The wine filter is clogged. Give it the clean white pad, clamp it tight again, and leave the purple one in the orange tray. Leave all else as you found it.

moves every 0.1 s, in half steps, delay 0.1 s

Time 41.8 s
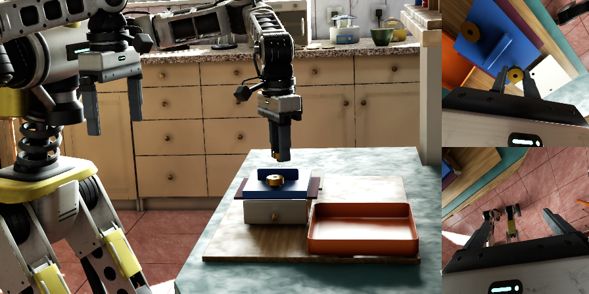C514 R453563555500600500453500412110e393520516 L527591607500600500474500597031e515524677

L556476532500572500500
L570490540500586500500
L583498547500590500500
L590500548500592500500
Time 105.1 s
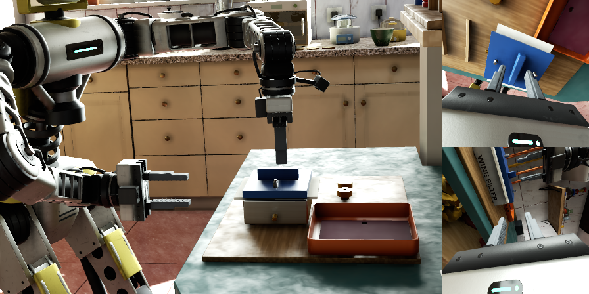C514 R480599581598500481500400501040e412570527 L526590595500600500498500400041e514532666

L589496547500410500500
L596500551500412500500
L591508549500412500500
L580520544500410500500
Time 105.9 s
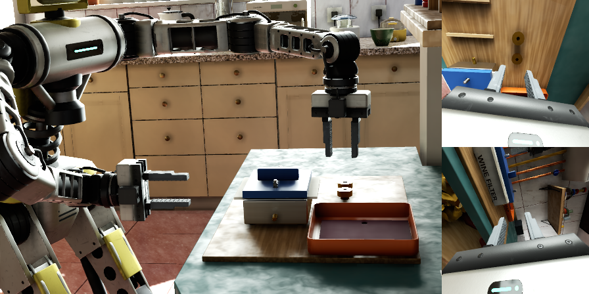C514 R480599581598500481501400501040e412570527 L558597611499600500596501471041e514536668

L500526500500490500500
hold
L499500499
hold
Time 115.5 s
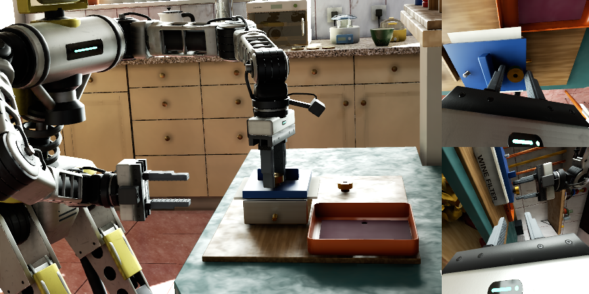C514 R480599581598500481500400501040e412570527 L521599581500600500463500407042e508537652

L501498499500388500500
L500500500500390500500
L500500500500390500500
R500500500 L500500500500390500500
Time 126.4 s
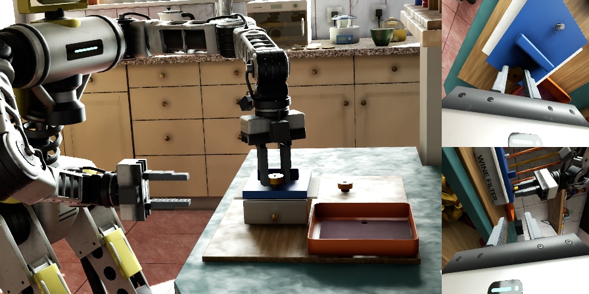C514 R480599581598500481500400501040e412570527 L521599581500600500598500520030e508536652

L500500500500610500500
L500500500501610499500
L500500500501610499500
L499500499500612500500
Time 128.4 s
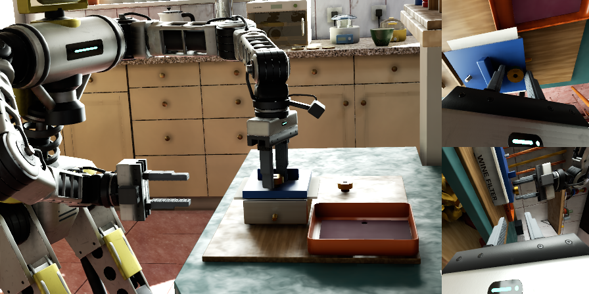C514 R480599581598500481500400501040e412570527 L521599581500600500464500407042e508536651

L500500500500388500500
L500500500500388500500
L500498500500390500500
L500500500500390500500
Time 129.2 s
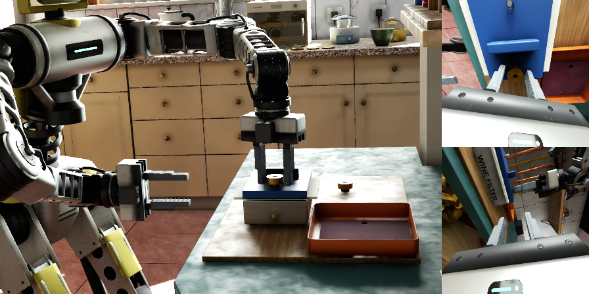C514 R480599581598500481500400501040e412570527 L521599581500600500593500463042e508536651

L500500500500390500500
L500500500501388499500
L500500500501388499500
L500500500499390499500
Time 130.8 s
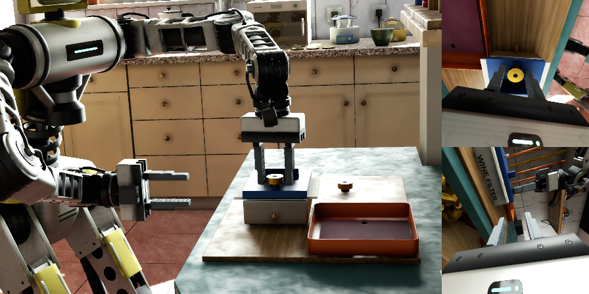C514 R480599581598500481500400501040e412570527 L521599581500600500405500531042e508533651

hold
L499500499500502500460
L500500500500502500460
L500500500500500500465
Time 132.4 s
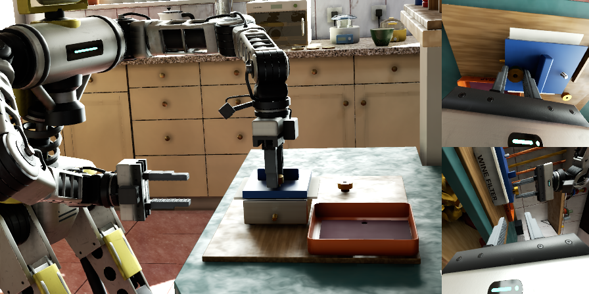C514 R480599581598500481500400501040e412570527 L521599581500600500542500591031e508535651

L500500500500610500500
L500500500500612500500
L500500500501612499500
L500500500501610499500
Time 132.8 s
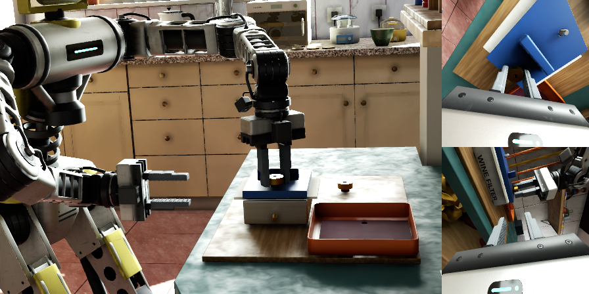C514 R480599581598500481501400501040e412570527 L521599581500600500595500530031e508535652

L500500500501610499500
L500500500501612499500
L500500500501612499500
L500500500500610500500
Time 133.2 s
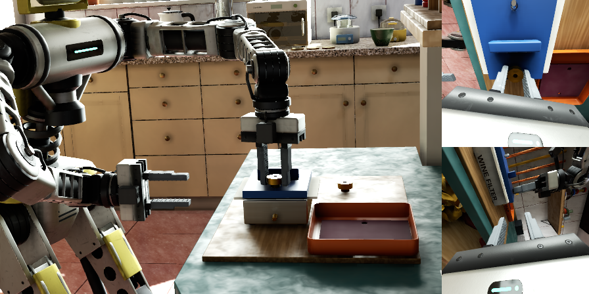C514 R480599581598500481501400501040e412570527 L521599581500600500586500449031e508536652

L500500500500610500500
L500500500500610500500
L500500500500610500500
L500500500500612500500
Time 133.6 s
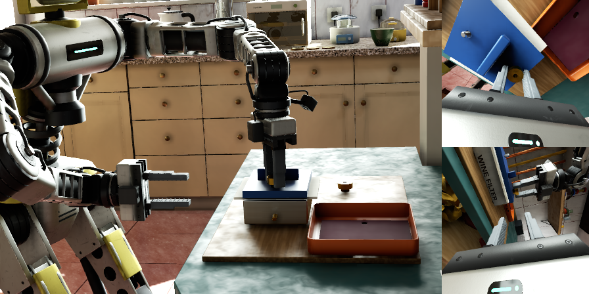C514 R480599581598500481501400501040e412570527 L521599581500600500521500402031e508537652

L500500500500612500500
L500500500500610500500
L500500500500610500500
L500500500500604500511
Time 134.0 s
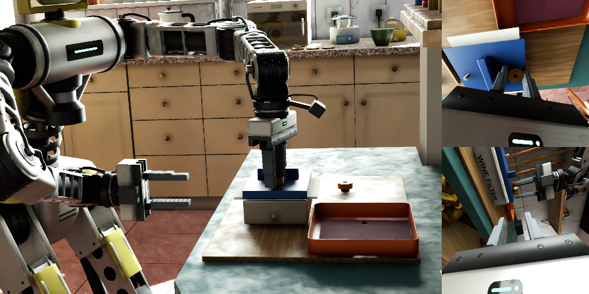C514 R480599581598500481500400501040e412570527 L521599581500600500441500419031e508537652

L500500500500564500500
L500500500500522500500
hold
L500500500500492500500
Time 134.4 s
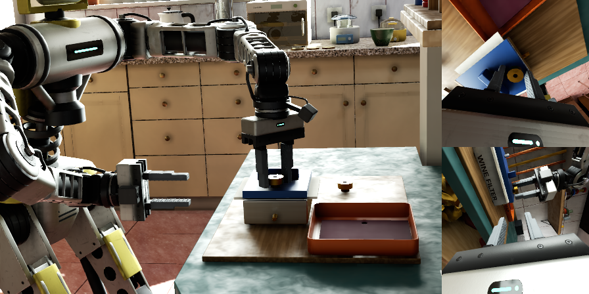C514 R480599581598500481500400501040e412570527 L521599581500600500415500448042e508537652

L500500500500456500500
L500500500500416500500
L500500500500398500500e500492497
L500500500500394500500
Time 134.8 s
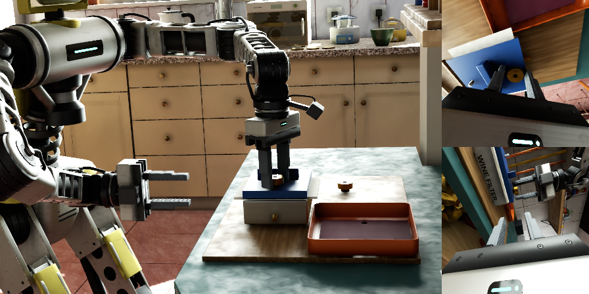C514 R480599581598500481500400501040e412570527 L521599581500600500444500417042e508537652

L500500500500394500500
L500500500500394500500
L500500500500394500500
L500500500500394500500
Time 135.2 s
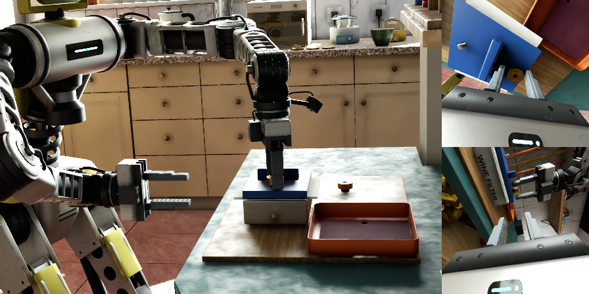C514 R480599581598500481500400501040e412570527 L521599581500600500520500402042e508536651

L500500500500394500500
L500500500500392500500
L500500500500392500500
L500500500500394500500
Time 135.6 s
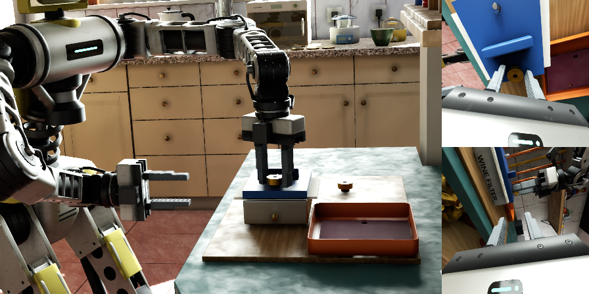C514 R480599581598500481501400501040e412570527 L521600581500600500585500447042e508536651

L500500500500394500500
L500500500500394500500
L500500500500394500500
L500500500501394499500
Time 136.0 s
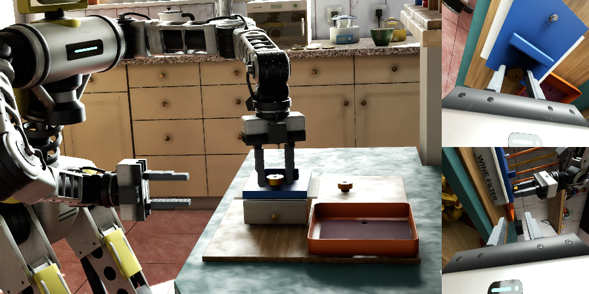C514 R480599581598500481500400501040e412570527 L521600581500600500597500524042e508536651

L500500500501394499500
L500500500500394500500
L500500500499394499500
L500500500500394500500e500490500
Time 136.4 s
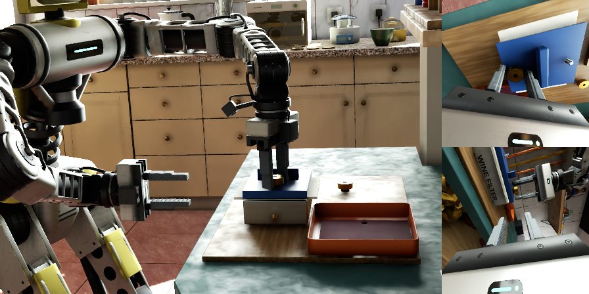C514 R480599581598500481500400501040e412570527 L521600581500600500550500587042e508535651

L500500500500394500500
L500500500500394500500
L500500500500394500500
L500500500500394500500
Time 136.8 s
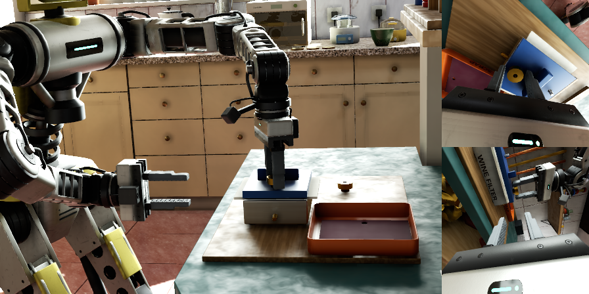C514 R480599581598500481500400501040e412570527 L521600581500600500473500596042e508534651

L500500500500394500500
L500500500500394500500
L500500500500394500500
L499500499500400500500
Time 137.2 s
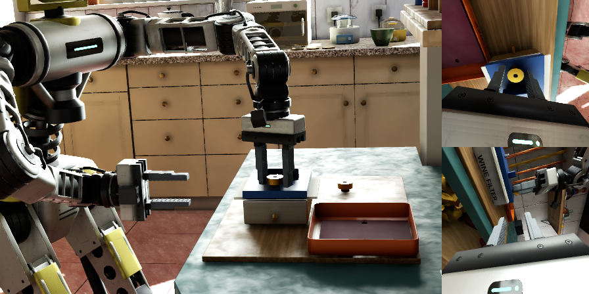C514 R480599581598500481501400501040e412570527 L521600581500600500412500547042e508533651

L499498499500438500500
L500498500500478500500
hold
hold
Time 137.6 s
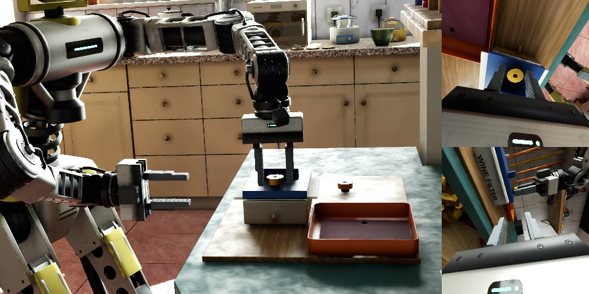C514 R480599581598500481500400501040e412570527 L521599581500600500401500511042e508533651

L500502500500502500460
L500502500500500500460
L500500500500500500462
hold
L500500500500508500500
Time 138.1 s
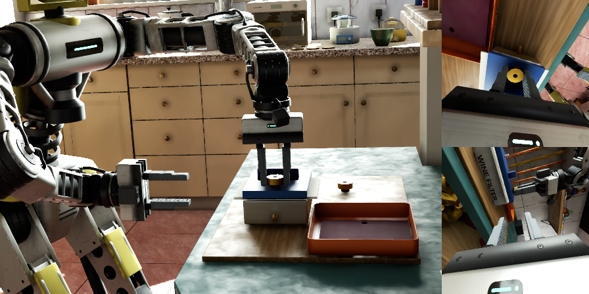C514 R480599581598500481500400501040e412570527 L521599581500600500401500511031e508533651

L500500500500544500500
L500500500500584500500
L500500500500602500500
L500500500500606500500
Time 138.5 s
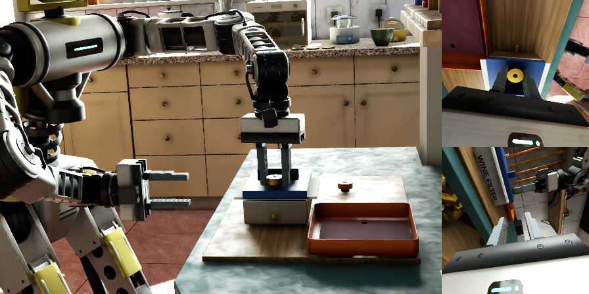C514 R480599581598500481500400501040e412570527 L521599581500600500410500543031e508533651

L500500500500606500500
L500500500500606500500
L500500500500606500500
L500500500500606500500
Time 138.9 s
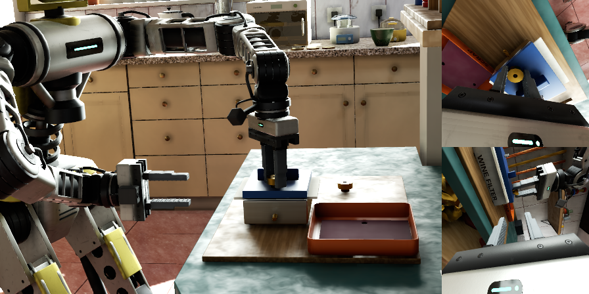C514 R480599581598500481500400501040e412570527 L521600581500600500467500595031e508534651

L500500500500606500500
L500500500500606500500
L500500500500606500500
L500500500500606500500
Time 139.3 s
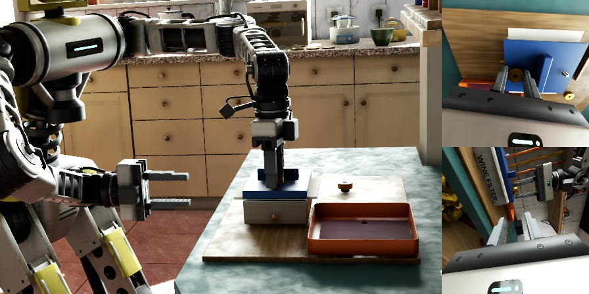C514 R480599581598500481500400501040e412570527 L521600581500600500545500589031e508535651

L500500500500606500500
L500500500500606500500
L500500500500606500500
L500500500500606500500
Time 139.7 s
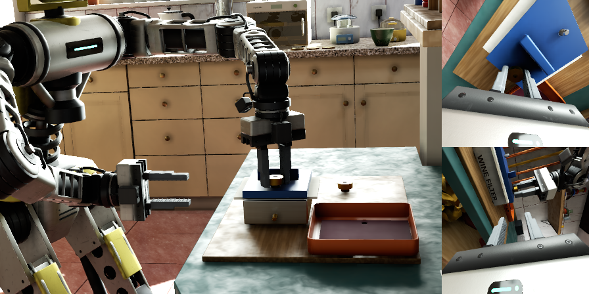C514 R480599581598500481500400501040e412570527 L521600581500600500595500530031e508536651

L500500500500608500500
L500500500500608500500
L500500500500606500500
L500500500500606500500
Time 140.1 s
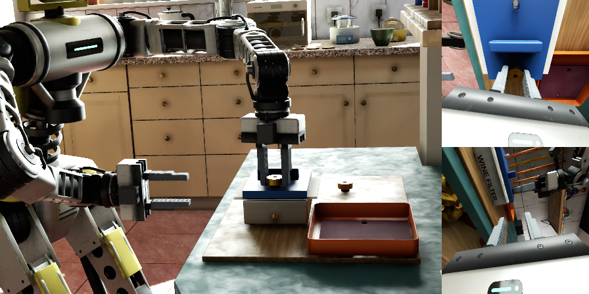C514 R480599581598500481501400501040e412570527 L521600581500600500588500452031e508536651

L500500500500606500500
L500500500500606500500
L500500500500608500500
L500500500500608500500
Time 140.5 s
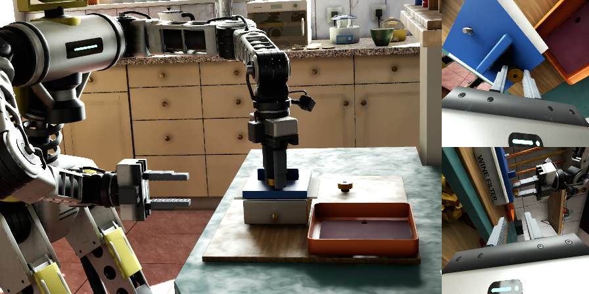C514 R480599581598500481500400501040e412570527 L521600581500600500528500404031e508537651

L500500500500606500500
L500500500500600500500
L499500501500566500500
hold
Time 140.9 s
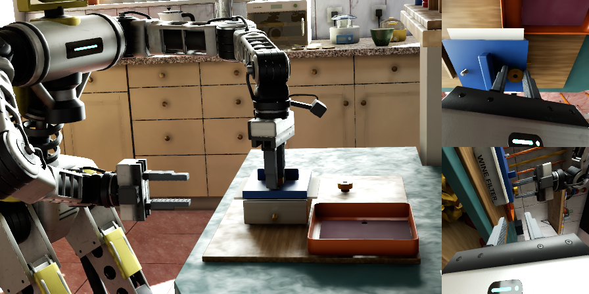C514 R480599581598500481500400501040e412570527 L521600581500600500453500412032e508537651

L500500500500508500500
hold
hold
L500500500500502500511
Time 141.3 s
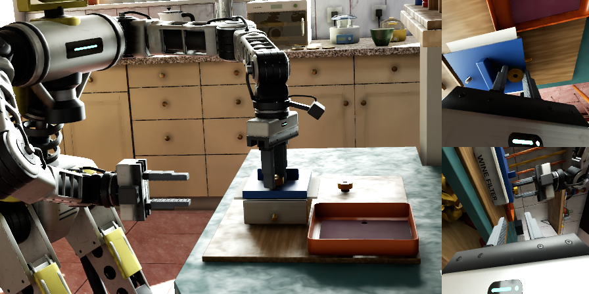C514 R480599581598500481500400501040e412570527 L521600581500600500443500418031e508537652

hold
hold
hold
L500496500
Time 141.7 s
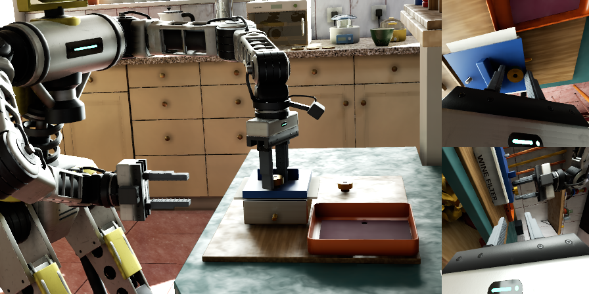C514 R480599581598500481500400501040e412570527 L521600581500600500443500418042e508537652

L500480500500498500500
L503462503500494500500
L513450515500476500500
L526450531500452500500
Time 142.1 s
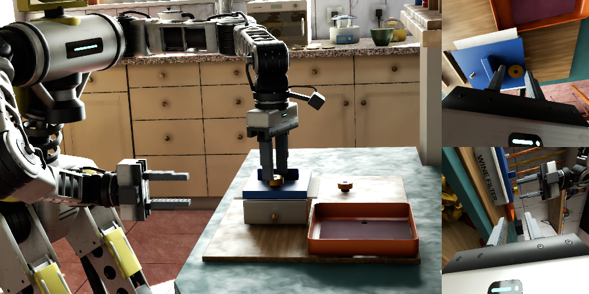C514 R480599581598500481500400501040e412570527 L521594582500600500446500416042e508535652

L546468553500428500500
L564486572500412500500
L575498586500408500500
L578500592500410500500
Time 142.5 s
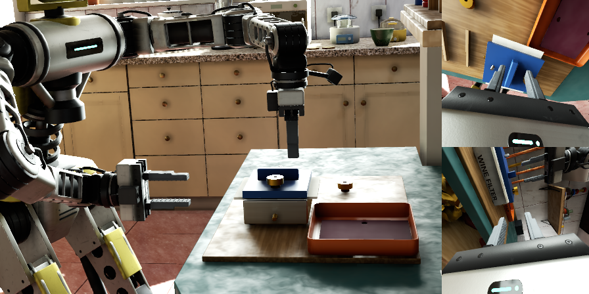C514 R480599581598500481500400501040e412570527 L533588594500600500500500400042e512531662

L579500593500412500500
L579500591500412500500e509494554
L575504586500408500500e506496545
L566514578500406500500e505504535
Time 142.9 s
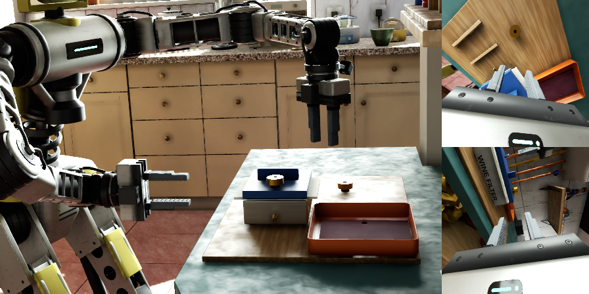C514 R480599581598500482501400501040e412570527 L551588614500600500563500422042e516530676

L549546559500412500500
L533572538500422500500
L517570517501446499500
L504552504501470499500
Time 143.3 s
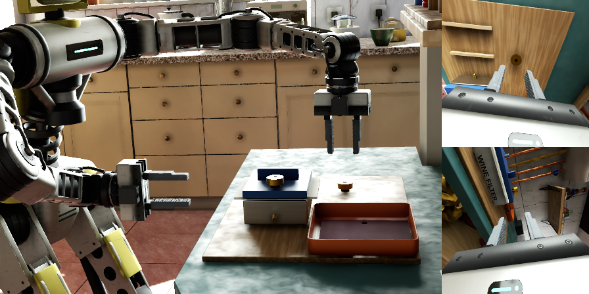C514 R480599581598500481501400501040e412570527 L561601625500600500597500477042e516536681

L499528499500488500500
hold
hold
hold
L500516500
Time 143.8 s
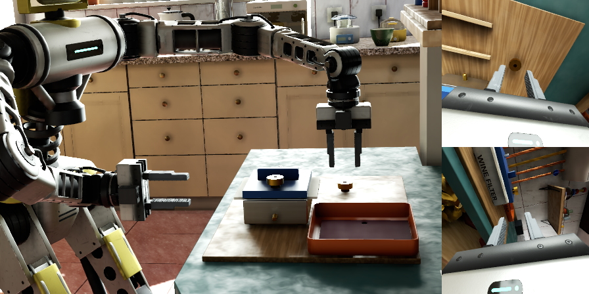C514 R480599581598500481500400501040e412570527 L561604625500600500598500483042e516538681

L500532500
L500542497
L500542497
L500540500
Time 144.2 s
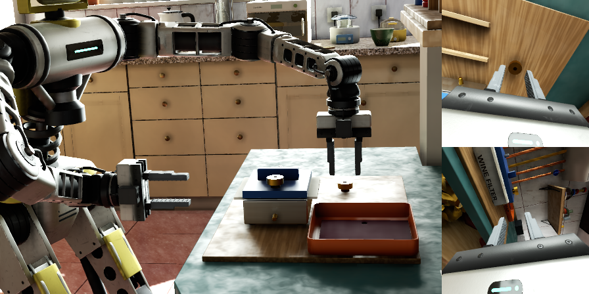C514 R480599581598500481501400501040e412570527 L561610625500600500598500482042e516541680

L500530500
L500518500
hold
hold
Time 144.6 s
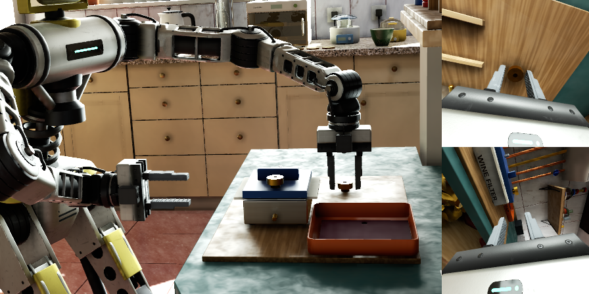C514 R480599581598500481501400501040e412570527 L561617625500600500598500482042e516544679

L500500500500500500460
L500500500500500500460
L500500500500500500460
L500500500500500500490
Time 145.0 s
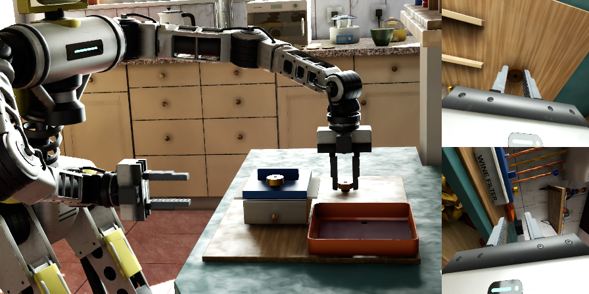C514 R480599581598500481500400501040e412570527 L561617625500600500598500482031e516544679

L500500500500500500490
L500500500500500500490
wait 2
L500480500
L500460500500494500500
L500442500500464500500
L499434499500432500500
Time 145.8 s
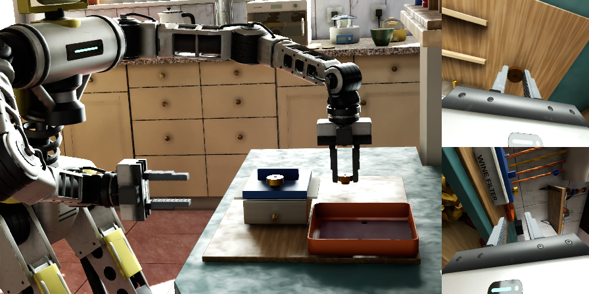C514 R480599581598500481500400501040e412570527 L561611625500600500599500488031e516542680

L499430499500414500500
L497430500500408500500
L493436496500406500500
L486444492500406500500
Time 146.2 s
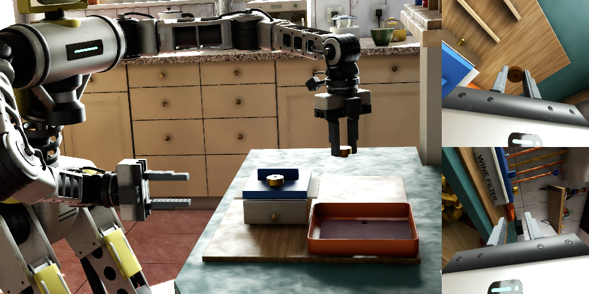C514 R480599581598500481500400501040e412570527 L560596625500600500587500550031e516535682

L476454488500408500500
L469464484500408500500e497470506
L460476478500406500500
L451484473500406500500
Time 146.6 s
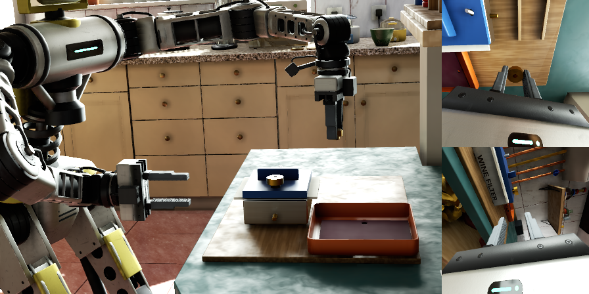C514 R480599581598500481500400501040e412570527 L554587622501600500534500594031e516529683

L446492470500406500500
L440496467499406501500
L439500466499406501500
L437500464500406500500
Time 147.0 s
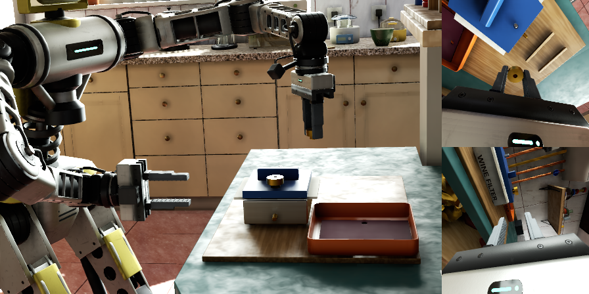C514 R480599581598500481500400501040e412570527 L542585615500600500465500594031e516526683

L436500466500406500500
L440500467499410501500
L453500474499428501500
L467498482500450500500
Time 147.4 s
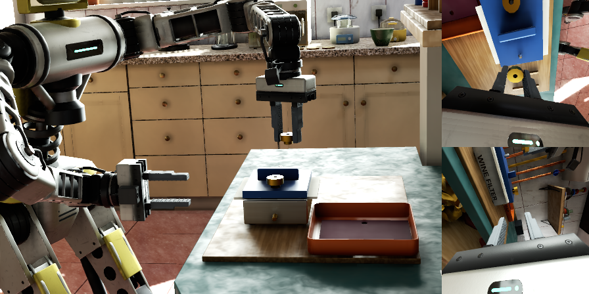C514 R480599581598500481500400501040e412570527 L529586608500600500414500551031e515524679

L483498492500474500500
hold
hold
hold
L500518500
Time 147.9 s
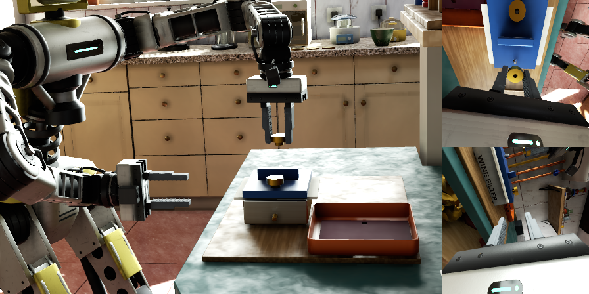C514 R480599581598500481501400501040e412570527 L525585607500600500407500536031e515523678

L500536500500498500500
L501544499
L500540497e501514493
L499530499e500506494
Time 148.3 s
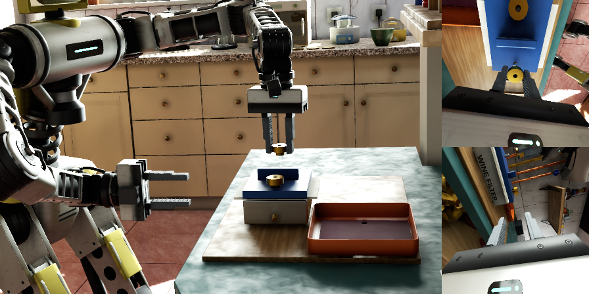C514 R480599581598500481501400501040e412570527 L525592607500600500406500535031e515526677

L500522500
L500518500
L500516500
L500510500
